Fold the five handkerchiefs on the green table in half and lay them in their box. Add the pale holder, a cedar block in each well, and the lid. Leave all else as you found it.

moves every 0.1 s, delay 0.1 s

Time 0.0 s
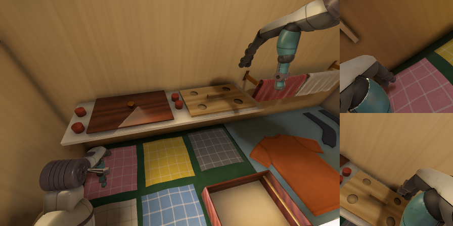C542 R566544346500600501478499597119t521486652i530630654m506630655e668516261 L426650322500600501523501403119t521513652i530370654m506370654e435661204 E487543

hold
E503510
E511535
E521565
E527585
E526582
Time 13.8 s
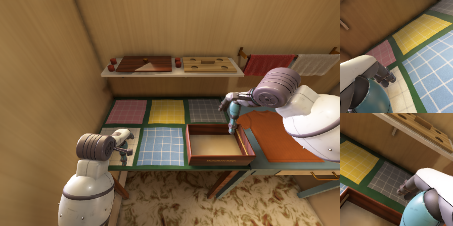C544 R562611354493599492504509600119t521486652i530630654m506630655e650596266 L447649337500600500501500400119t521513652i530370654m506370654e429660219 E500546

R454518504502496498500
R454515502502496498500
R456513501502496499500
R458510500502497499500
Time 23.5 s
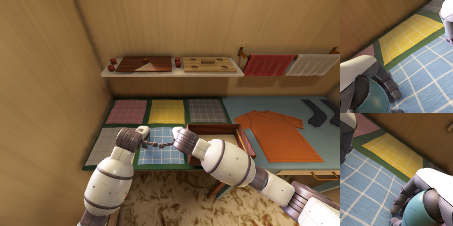C544 R511666355500600502500498600012t523545650i530575653m506580653e613631274 L466666356500600502500502400025t522463652i530419654m506416654e422658233 E500546

Rt500492501i500505500 Lt500508501i500498500
R500500500t500493501i500502500 L500500500t500508501i500501500
Rt500493501 Lt500508502m500497501
Rt500494501
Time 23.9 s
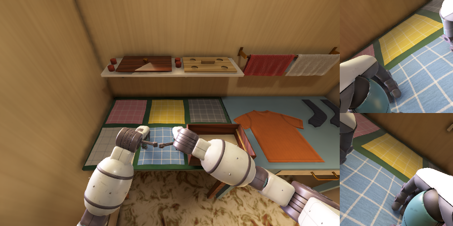C544 R511666355500600502500498600030t522534653i530585654m506584654e613631275 L466666356500600502500502400032t521468653i530415655m506416655e422658233 E500546

Lm500498500
R500501500 L500501500m500500499
Lt500502500m500501499
hold
R500502500t500499500 L500502500501500500500t500501500m500501500
R500503500502500500500 L500503500502500500500t500500499m500501500
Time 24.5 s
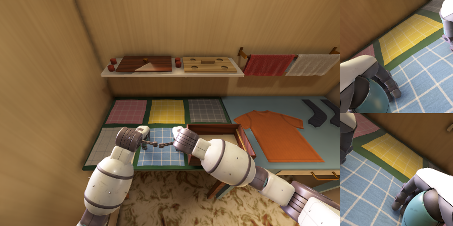C544 R511666355500600502500498600034t521530653i530585655m506584654e613631275 L466666356500600502500502400036t521472654i530416655m506414655e422658233 E500546

R500504499 L500504499502500500500t500499500
Rt500501500 Lt500498500
hold
R500504501t500500501 Lt500499500
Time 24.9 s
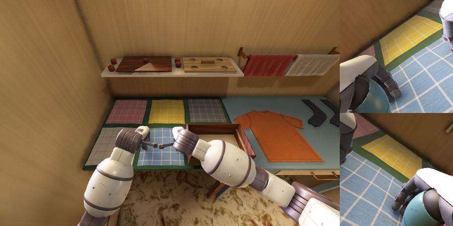C544 R510666355500600504499496600034t521530653i530585655m506584654e613631275 L466666356500600504500504400034t521470653i530416655m506415655e422658232 E500546

R500504501501500500500 Lt500498500
Rt500500501
Rt501501500
Rt501503500i500498500m500499500 Lt500497500i500502500m500502500
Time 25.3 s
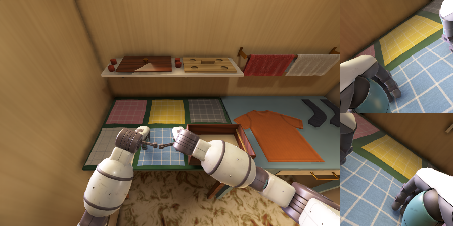C544 R510666355500600504499496600033t521531654i530585655m506584654e613631274 L466666356500600503500503400034t521470653i530416655m506415655e422658232 E500546

Rt501506500i500495500m500495500 Lt500494500i500506500m500505500
Rt500507500i500495500 Lm500505500
Ri500495500m500495500 Lt500493500i500506500m500505500
Rt501508499i500495500m500495500 Lt500493500i500506500m500505500
Rt501509499i500495500m500495500 Lt500492499i500506500m500505500
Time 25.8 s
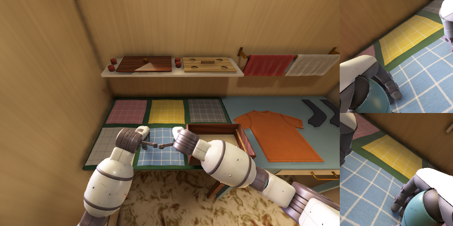C544 R510666355500600504499496600026t521533654i530580655m506579654e613631275 L466666356500600503500503400026t521468654i530422655m506421655e422658233 E500546

Ri500494500m500495500 Lt500491499i500506500m500505500
Rt500508499i500494500m500495500 Lt501491499i500506500m500505500
Rt500507499i500494500m500495500 Li500506500m500505500
Rt500507500i500494500m500495500 Lt501492500i500507500m500505500
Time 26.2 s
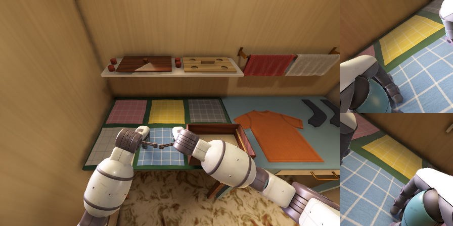C544 R510666355500600504499496600014t521538654i530573655m506573655e613631274 L466666356500600503500503400014t521463654i530429655m506427655e422658232 E500546

Rt500507500i500494500m500495500 Lt500492499i500507499m500506499
Rt501507500i500494500m500495500 L500505502t500492499i500507499m500506500
Rt500509499i500493499m500495500 Lt500491499m500505500
Rt500509499m500495500 Lm500505500
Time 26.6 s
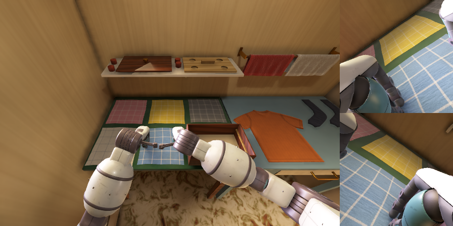C544 R510666355500600504499496600003t521543654i530566655m506567655e613631274 L466666356500600503500503400002t521458654i530437655m506434654e422658232 E500546

Rt500509499m500495500 Lt501492499m500505500
Rt500509499 Lt501491499m500503500
Rt501508498i500497499m500499499
Rt502515495i500491497m500497498 Lt500491499
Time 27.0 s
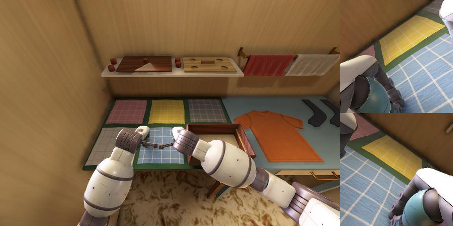C544 R510666355500600504499496600000t521548655i530563655m506561655e613631274 L466666356500600504500504400000t521453654i530438655m506439655e422658232 E500546

Rt503524491i499484494m500494496 Lt501490497i500506498m500502499
Rt504529488i498480492m501491496 Lt502482493i499512495m500505497
Lt503473489i499518492m501508495
Rt504528488m501494497 Lt504471488i499519492m501508496
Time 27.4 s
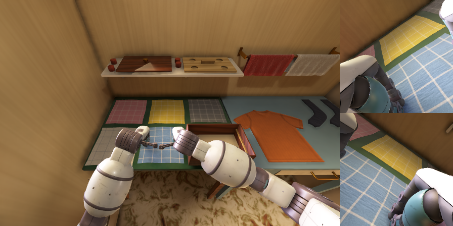C544 R510666355500600504499496600000t521551654i531561654m506559653e613631274 L466666356500600504500504400000t521451654i530438655m506440654e422658232 E500546

Ri495485493
hold
Ri495486494
Li503519492m501507496
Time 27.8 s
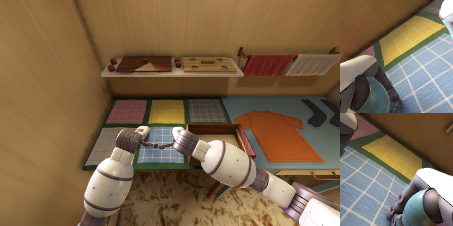C544 R510666355499600504499496600000t520551654i533558653m507559654e613631274 L466666356501600504500504400000t518449653i525438654m506441654e422658232 E500546

hold
Ri501482492m500493496
hold
hold
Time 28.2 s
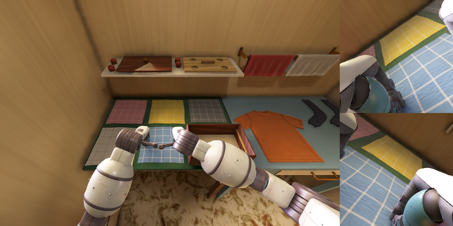C544 R510666355500600505500495600000t518551653i528561654m506560654e613631274 L466666356500600504500504400000t520449653i532441654m506441654e422658232 E500546

hold
Ri496485493
hold
hold
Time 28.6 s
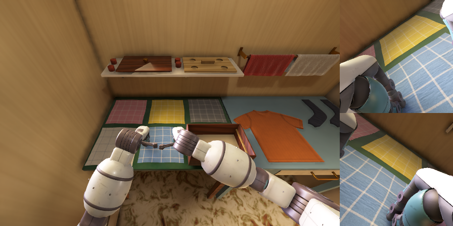C544 R510666355500600504499496600000t520553653i535557653m506559654e613631274 L466666356500600504500504400000t520449653i532441654m506441654e422658232 E500546

Ri493489495
hold
Ri495487494
Ri500483493
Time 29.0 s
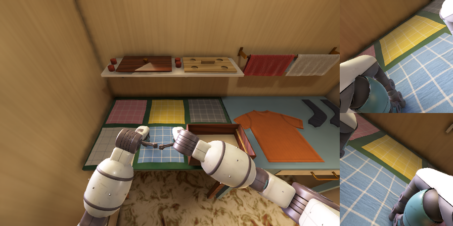C544 R510666355500600505499495600000t516554652i527560654m505561654e613631274 L466666356500600504500504400000t520449654i532441654m506441654e422658232 E500546

Rt508525490
hold
hold
Ri496487494
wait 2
Ri495489495
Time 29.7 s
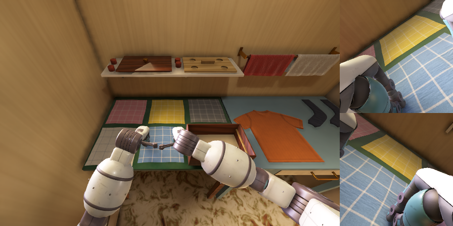C544 R511666355500600505499495600000t519555652i534556653m505561654e613631274 L466666356500600504500504400000t520449653i532441654m506441654e422658232 E500546

hold
hold
R500497505499500500500i497486494 L500498505
R500492509498500500500 L500494508499500500500
R500492509 L500493508
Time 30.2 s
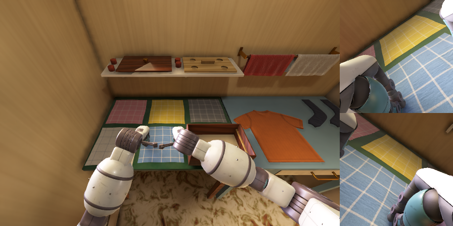C544 R511665356500600504499496600000t518555652i531557653m505562654e613631274 L466665357500600504500504400000t520449654i532441654m506441654e422658232 E500546

hold
hold
R500499499t503496501i498506501m500503500 Lt501499500i498495501m499494501
Rt502495501i499508502 Lt501500499i499494501
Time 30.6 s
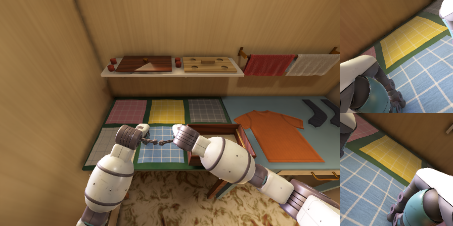C544 R510664357500600503499497600000t518555652i532557653m505562655e612631276 L466664358500600503500503400000t520449654i532441654m506441654e422658235 E500546

Lt500500499i499495501
Rt502494501i501506502m499504501 Lt500503500i500496500m499496501
Rt501479503i501516503m499515503 Lt500518503i501484503m499486503
Rt500466503i503541503m499537503 Lt500539503i503459503m500463503
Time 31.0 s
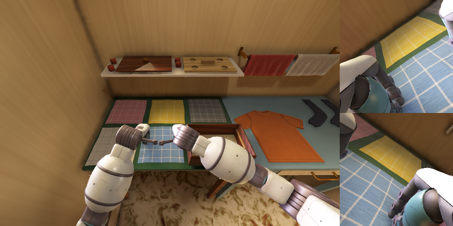C544 R510664357500600503499497600000t519550653i532566656m505567655e612631276 L466664358500600503500503400000t520451653i531433655m505434655e422658235 E500546

Rt501452500i501549500m501548500 Lt501550500i499457501m501451500
Rt501461498i498536497 Lt501537498i498463497
Ri497519496 Lt501521497m501481497
Ri498507498m501507498 Lt501507498m500493498
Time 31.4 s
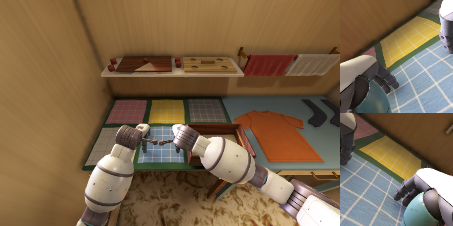C544 R510664357500600503499497600093t520501654i532615656m505615656e612631276 L466664358500600503500503400094t521500655i530386656m506385656e422658235 E500546

Ri499503499 Lt501502499
Rt501500500i499500500
hold
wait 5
R500503501499501500500 L500503501499500500500
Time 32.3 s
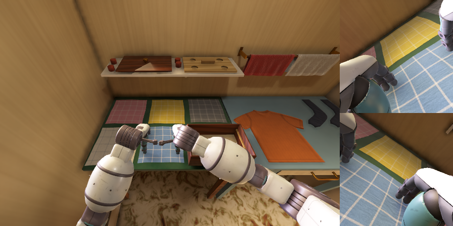C544 R510664357500600503499497600102t521497653i530619655m506619655e612631276 L466664358500600503500503400102t522503653i530381655m506381655e422658235 E500546

R500505503 L500506502
R500507504499500500500 L500507503499500500500
R500506503499500500500 L500506503499500500500
R500504502499500500500 L500504502
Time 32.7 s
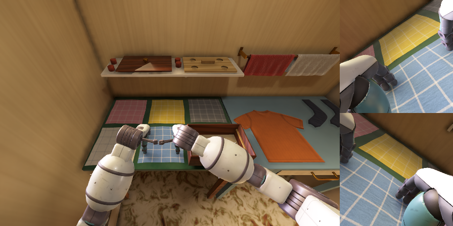C544 R511666358500600502500498600102t521497653i530619655m506619655e612631276 L466666358500600502500502400102t522503653i530381655m506381655e422658235 E500546

Lm500499500
hold
Lm500498500
hold
Rt500504500i500498500m500497500 Lt500496500i500501499m500503500
